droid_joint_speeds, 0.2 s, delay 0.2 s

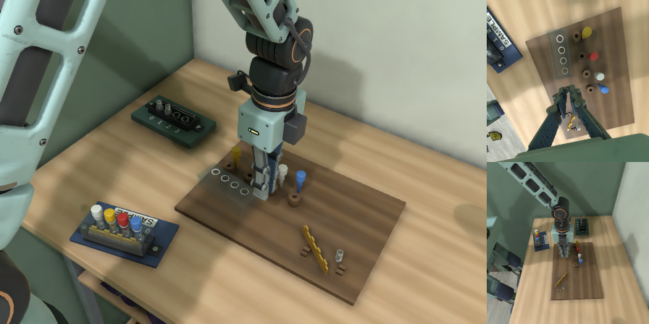R joints 12 31 5 112 -3 37 -92, 481 -61 90, 0 1 -100, 100 -6 0, 9. Torso joints 386. Base. Camera -22 -306 676, 63 36 -69, 52 -85 3

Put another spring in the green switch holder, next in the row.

[-0.31, 0.20, 0.12, -0.36, 0.08, 0.13, 0.33, 1.00, 0.000, 0.000, 0.000, 0.00]
